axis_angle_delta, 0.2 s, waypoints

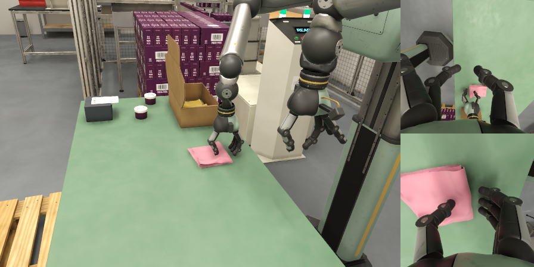R 526 -44 22, -5 1 -100, -100 0 5, 45, tips 0 -33 145, 23 30 147, 0 30 146, -23 30 147. L 474 296 240, -1 1 -100, 100 1 -1, 24, tips 0 22 145, 23 -103 129, 0 -20 147, -23 -102 129. Base. Camera 869 814 587, -24 -84 -48, -97 25 4

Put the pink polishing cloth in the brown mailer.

right position: -3.5 -0.4 -0.3; rotation: -0.19 0.98 0.01 0.7; gripper: 4.2; thumb: 0.0 0.3 0.0; index: 0.0 0.0 0.0; middle: 0.0 0.0 0.0; ring: 0.0 0.0 0.0
left position: 0.1 0.0 0.0; rotation: 0.95 0.32 0.03 0.1; gripper: 2.4; thumb: 0.0 0.0 0.0; index: 0.0 0.0 0.0; middle: 0.0 0.0 0.0; ring: 0.0 0.0 0.0
base: 0.0 0.0 0.0
